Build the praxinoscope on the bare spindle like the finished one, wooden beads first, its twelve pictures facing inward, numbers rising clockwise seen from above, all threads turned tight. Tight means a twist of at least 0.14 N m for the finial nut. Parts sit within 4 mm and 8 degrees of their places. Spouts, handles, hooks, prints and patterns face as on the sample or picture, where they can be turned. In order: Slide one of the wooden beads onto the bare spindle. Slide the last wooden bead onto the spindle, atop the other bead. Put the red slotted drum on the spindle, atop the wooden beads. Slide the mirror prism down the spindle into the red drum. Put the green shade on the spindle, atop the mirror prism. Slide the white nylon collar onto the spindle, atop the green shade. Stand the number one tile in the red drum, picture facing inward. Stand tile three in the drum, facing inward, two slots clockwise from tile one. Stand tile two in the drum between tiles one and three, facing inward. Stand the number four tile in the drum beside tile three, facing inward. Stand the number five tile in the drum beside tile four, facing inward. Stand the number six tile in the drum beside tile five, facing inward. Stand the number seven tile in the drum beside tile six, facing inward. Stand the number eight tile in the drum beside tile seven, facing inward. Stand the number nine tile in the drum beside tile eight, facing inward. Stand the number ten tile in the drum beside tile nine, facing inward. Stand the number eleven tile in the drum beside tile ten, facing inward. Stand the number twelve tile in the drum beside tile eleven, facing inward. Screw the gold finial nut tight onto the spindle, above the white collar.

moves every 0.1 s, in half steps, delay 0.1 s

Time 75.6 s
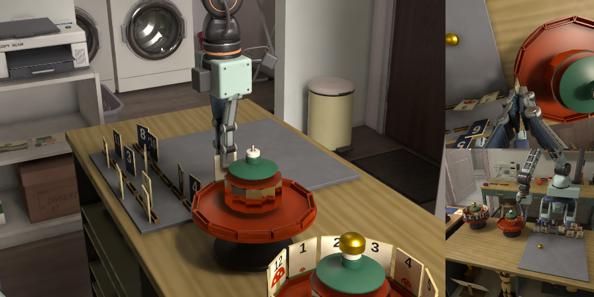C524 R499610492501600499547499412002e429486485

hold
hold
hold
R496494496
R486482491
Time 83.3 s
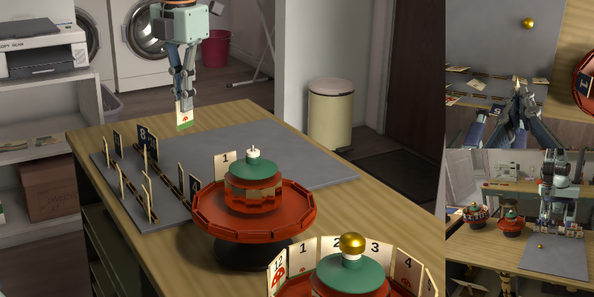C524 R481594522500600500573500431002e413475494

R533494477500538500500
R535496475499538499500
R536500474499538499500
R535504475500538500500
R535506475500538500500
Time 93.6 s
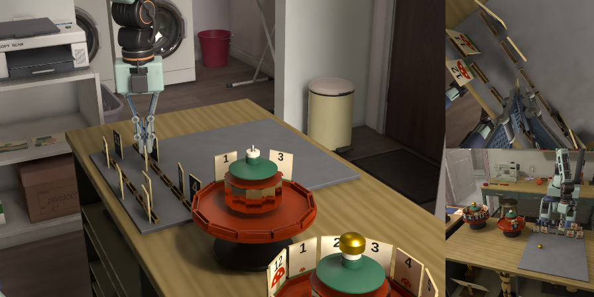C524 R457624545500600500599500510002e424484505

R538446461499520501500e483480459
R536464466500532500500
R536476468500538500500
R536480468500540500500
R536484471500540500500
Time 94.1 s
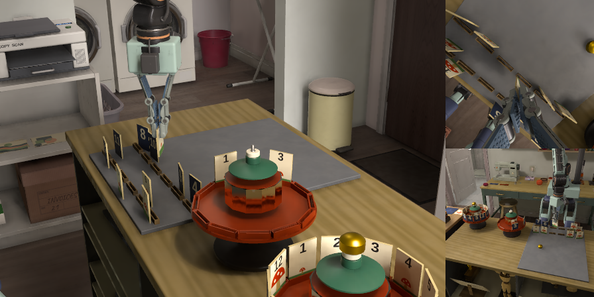C524 R467612535500600500599500485002e420479496

R539484471499540499500
R540486473499538499500
R540488473500538500500
R540490473500538500500
R542490471500540500500
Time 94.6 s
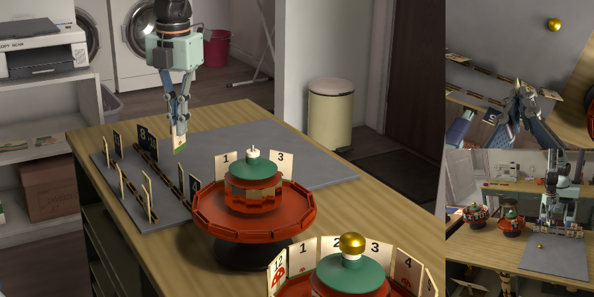C524 R477608527500600500587500450002e420479495

R542490474499538499500
R542490474500538497500
R542490474500538497500
R543490473500540500500
R542490471500540500500
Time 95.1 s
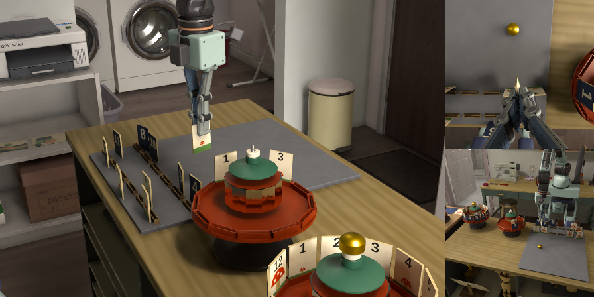C524 R489605520501600500563500422002e423481494

R540492473500538500500
R540490473499538499500
R542492474499538499500
R542492471499538499500
R539494468501538499500
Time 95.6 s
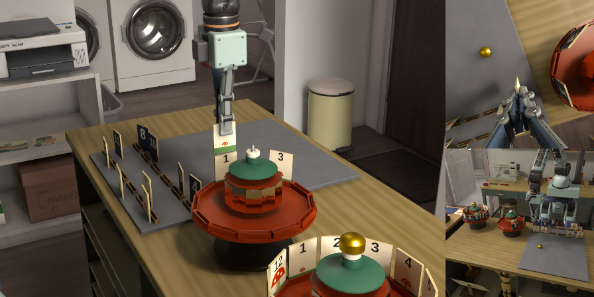C524 R500603512501600500531499405002e427485494

R536496466501538499500
R536498460499538499500
R534506451499530499500
R530512447500518500500
R518514452500508500500
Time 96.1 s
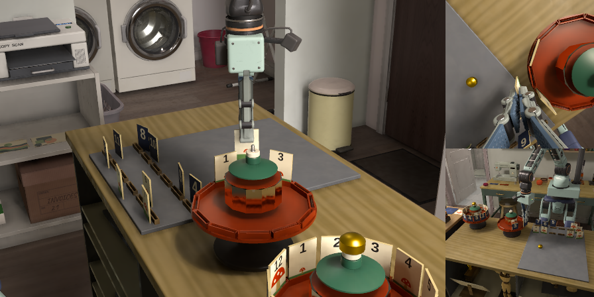C524 R510603501501600499499499400002e432489493

R506512466
R500508483
hold
hold
hold
R500504500
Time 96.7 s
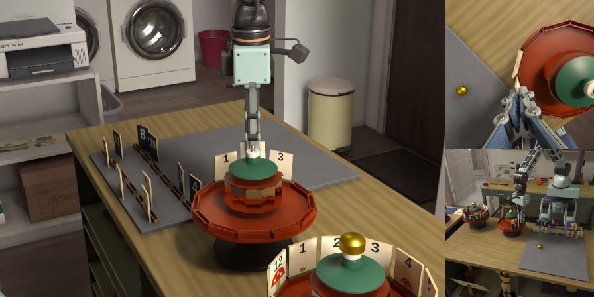C524 R511605495502600499497499400002e434492490

R500508500501502501500
R500510500
R500510500
R500512500
R500512500
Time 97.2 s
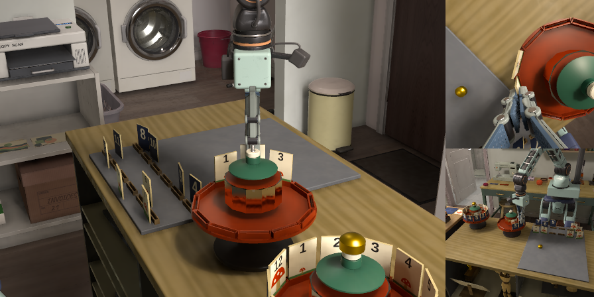C524 R511607495501600500497500400002e435493489

R500512500
R500510500
R500506500
hold
hold
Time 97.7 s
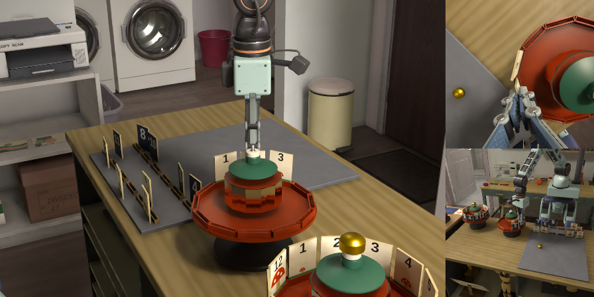C524 R511610495501600500497500400002e436494489

hold
R500502500500500500510
hold
hold
hold
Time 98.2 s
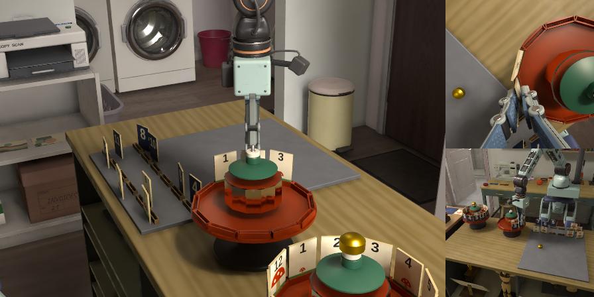C524 R511610495501600500497500400015e436494489

R500492500
R500478500
R500458500500502500500
R497442500500508500500
R489442505500518500500
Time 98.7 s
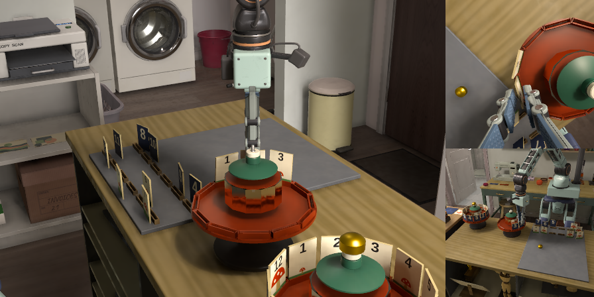C524 R511606495501600500496500400016e434492489

R471462513499528501500
R460486522499534501500
R454504524500536500500
R454516522500536500500
R454524522500536503500
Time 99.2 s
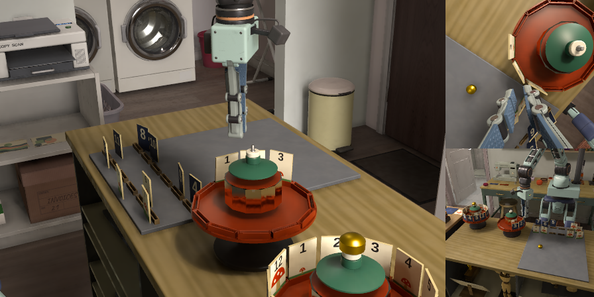C524 R503597499501600499471500404016e426484493

R457530522500536503500
R461534520500534500500
R464536518500534500500
R464538518500536500500
R468542516500536500500
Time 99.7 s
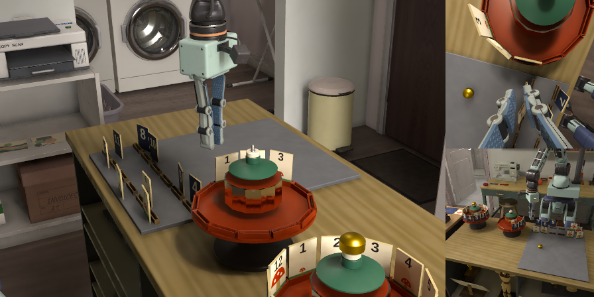C524 R492606504501600500441500419016e423482498

R470544515500534500500e505506511
R474542511501532501500
R483538508501528501500
R490530507500522500500
R494522503500514500500
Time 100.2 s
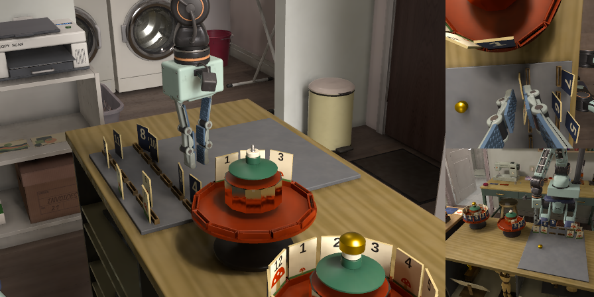C524 R485617508500600500419500441016e424484502

R497512500500508500500
hold
hold
hold
R503512500
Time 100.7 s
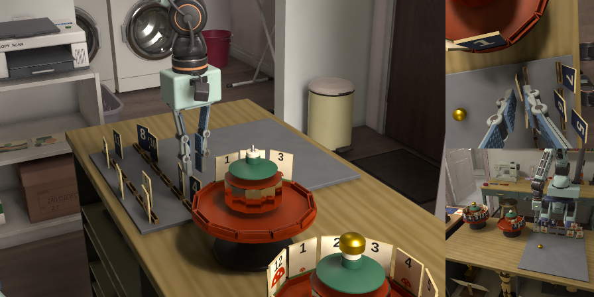C524 R484620508500600500415500448016e425485503

R503526500
R501534499
R500532500
R500526500
R500516500
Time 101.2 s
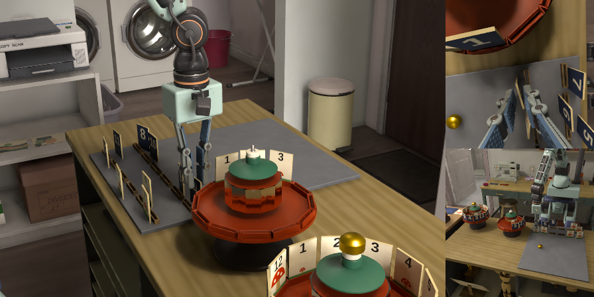C524 R485627508500600500415500448016e429488504

R499508499
hold
R500500500
R500500500500500500484
hold
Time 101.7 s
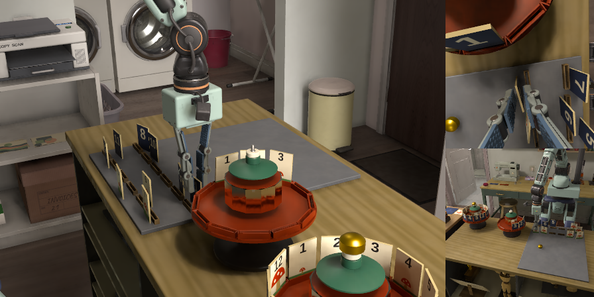C524 R484629508500600500415500448016e430490504

R500502500
hold
hold
hold
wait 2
R500484500
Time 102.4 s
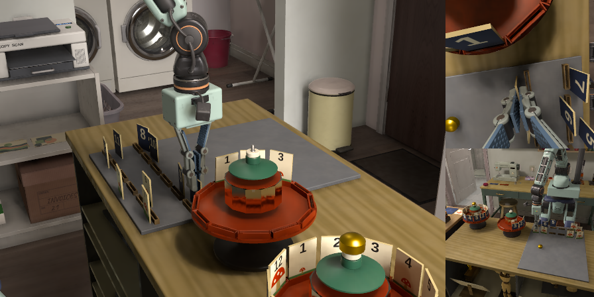C524 R484629508500600500415500447002e430490504

R503464500
R514440495500498500500
R524424491500490500500
R527430491500472500500
R524446491500454500500
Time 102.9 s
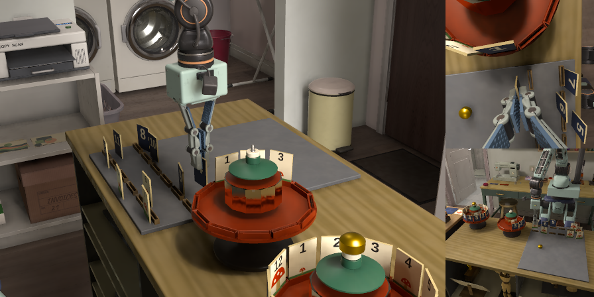C524 R488615507501600500418501443002e425485502

R521458493499446501500
R520462492500444500500
R519462493501444501500
R519462493501442501500
R521464493500444500500
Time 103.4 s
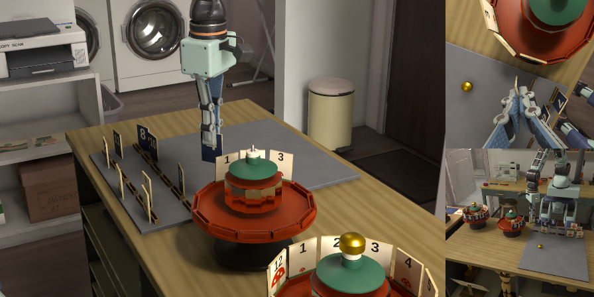C524 R493603504500600500457500410002e423482497

R523464492500444500500
R523464492500444500500
R524468491500444500500
R527470488500444500500
R530474488501444501500
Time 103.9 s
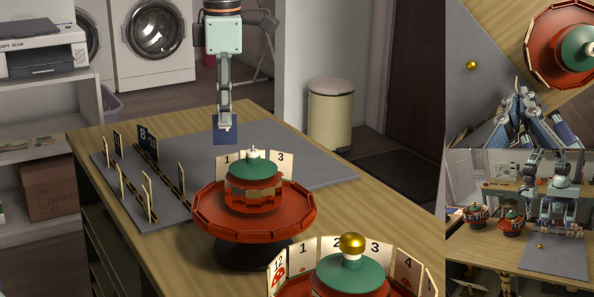C524 R500594502500600499509499400002e423482492

R534476487500444500500
R536480485501444499500
R536484485501444499500
R537488484500444500500
R540492484500442500500
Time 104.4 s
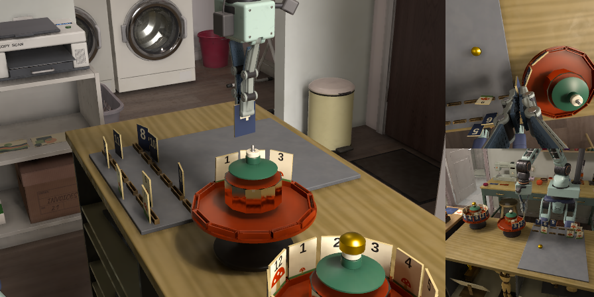C524 R509588498500600500558500418002e427485487

R540496484500444500500
R540500481500444500500
R540504484501444499500
R539504483501444499500
R539504483500444497500
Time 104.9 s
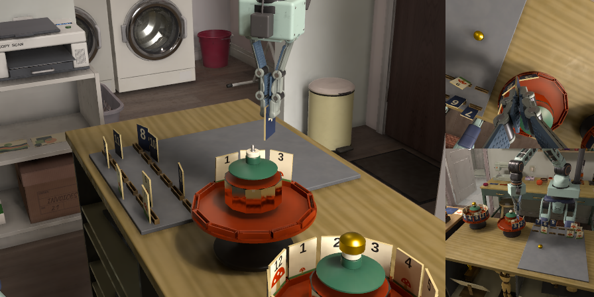C524 R520588494500600500591500459002e435494482

R539508483499442499500
R537510481500444500500
R537514481501446499500
R533518480501444499500
R527524479500444500500
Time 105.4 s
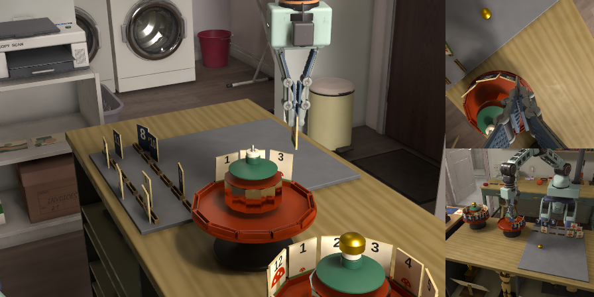C524 R530590488500600500599500511002e443505479

R522532479499446499500
R509546478500460497500
R498554477501474499500
R490548484500488500500
R489534491500496500500
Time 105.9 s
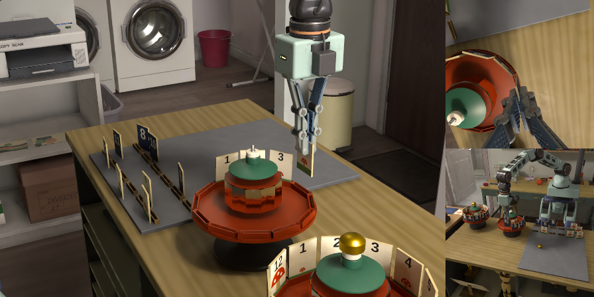C524 R533602483500600500588500547002e447513475

R494516497
hold
hold
hold
R499500499e499500493
R497502497e497500491
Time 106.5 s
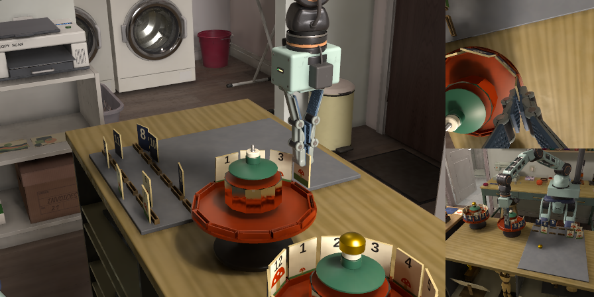C524 R532605482500600500588500547002e447513473

R499508496e499502496
R501510499e500504500
R500512500e501504499
R500512500
R500512500
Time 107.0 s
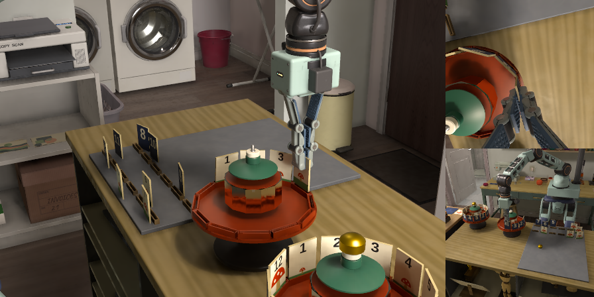C524 R531607482500600500588500547002e447514472

R500510500
R500506500499500499500
hold
hold
hold
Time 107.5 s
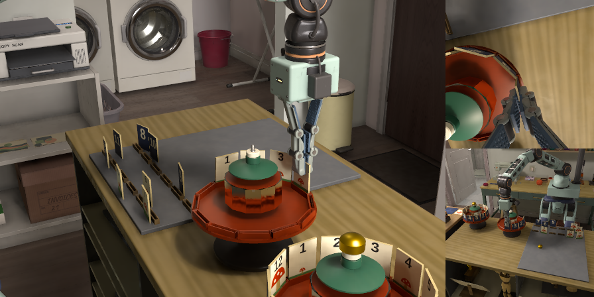C524 R532609481501600499588499547002e447514472

R500500500500500500510
hold
hold
hold
R500498500
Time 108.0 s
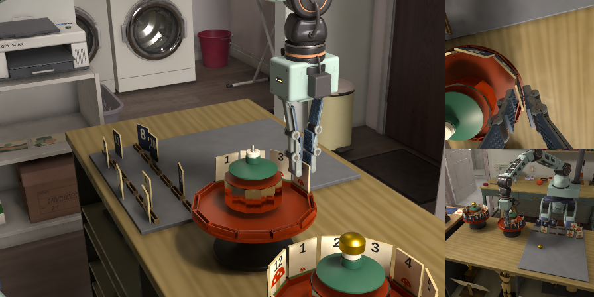C524 R532609481501600499588499547016e447514472

R500484500
R497464500
R486444505500502500500
R470434515497502500500
R440454530496502498500
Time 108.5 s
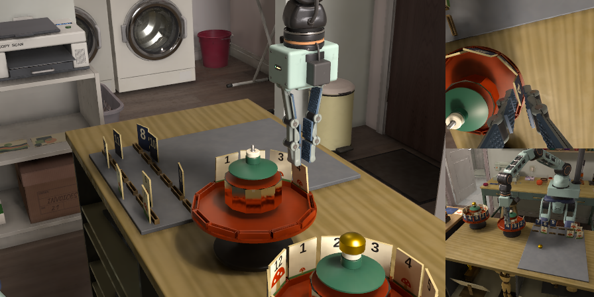C524 R530602482501600499588499547016e445510472

R414486540494504497500
R401506544493506498500
R400514546493504498500
R400518546493504498500
R400518543493504498500
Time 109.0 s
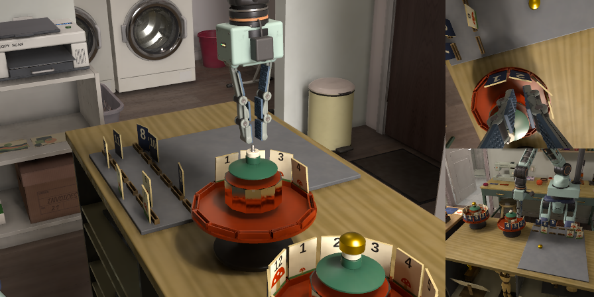C524 R509598492504600494590499544016e430488476

R403522543494504500500
R404526544494504500500
R404532544493506498500
R406534543492506500500
R407538542492504500500
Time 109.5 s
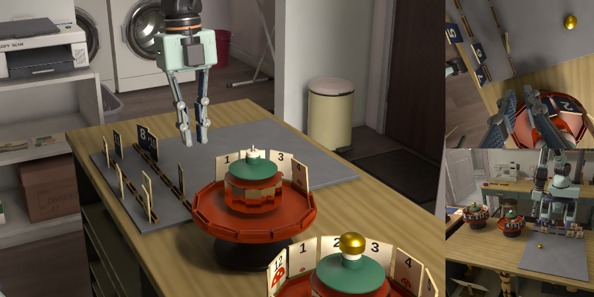C524 R482604504507599487592499540016e417477486

R410540542493504498500
R410540542493504498500
R411538540493504498500
R421534536494504500500
R434530530496504498500
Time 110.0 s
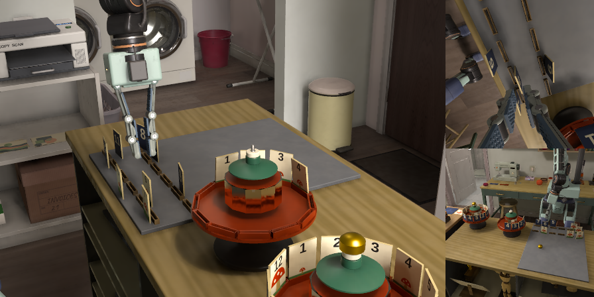C524 R457615516508598480593499536016e412474499

R450524523497502500500
R467514515497502500500
R484506507
hold
hold
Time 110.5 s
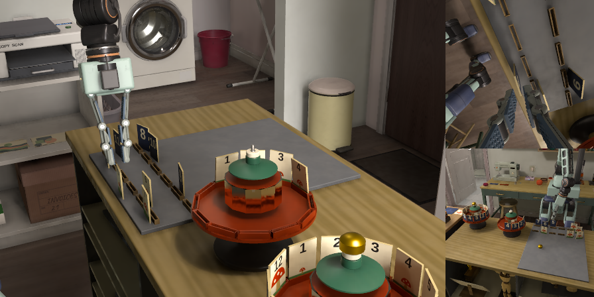C524 R445620522509597477594499534016e411475507

hold
hold
R500514503e517510500
R500528503e525518509
R501534501
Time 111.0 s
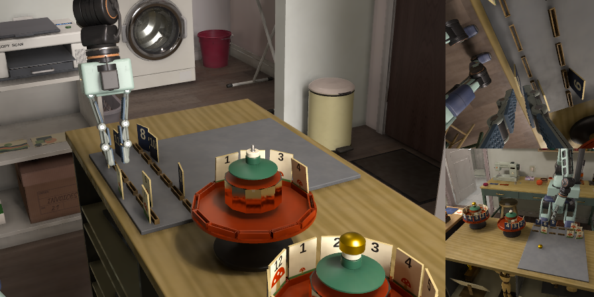C524 R445621522509597477594500534016e412476507

R500532500
R499526501
R499518499
R500508500
R500502500
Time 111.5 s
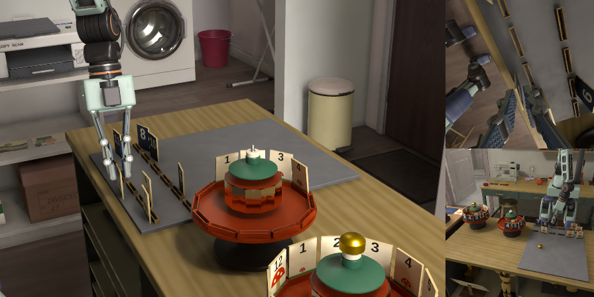C524 R445629522509597477594500534016e417480511

hold
R500500500500500500484
hold
R500502500
hold
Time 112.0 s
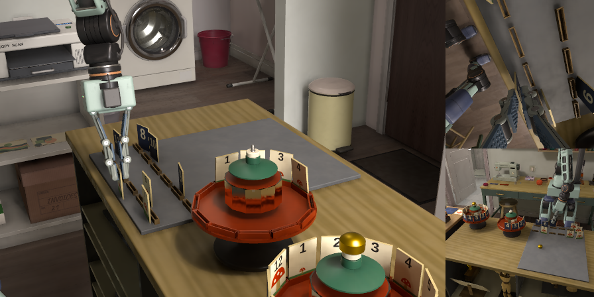C524 R445629522509597477594500534003e417481511

hold
hold
R500484500
R501462499
R509438495
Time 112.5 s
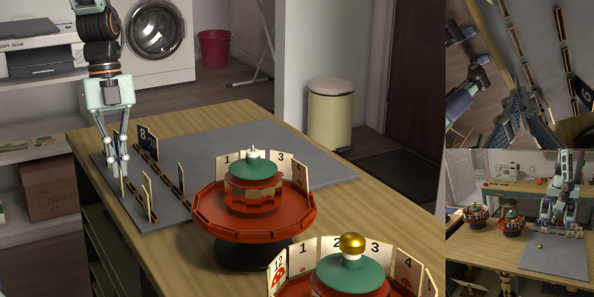C524 R446627522509597477594500534002e417480510

R520424486
R544424474500504503500
R565434463500508503500
R577444457500510500500
R582450452499510499500
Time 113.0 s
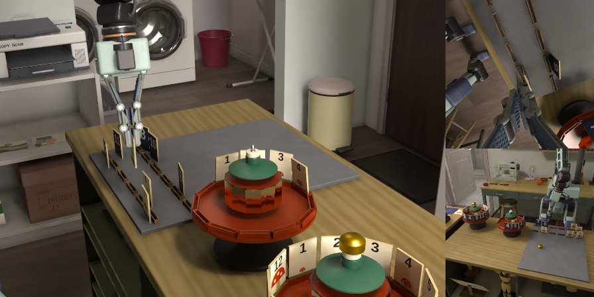C524 R457608516507597477595500530002e408472499

R583452451499510499500
R585452453500510500500
R585454453500510500500
R585456453499510499500
R586458451499510499500
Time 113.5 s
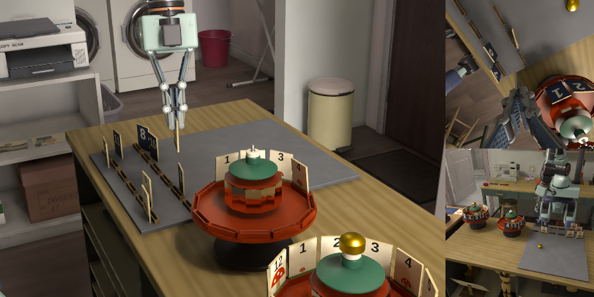C524 R479595502505597477598500521002e411473491

R588460450499510499500
R589464448499510499500
R589468448499510499500
R590470447500510497500
R589472448500508497500
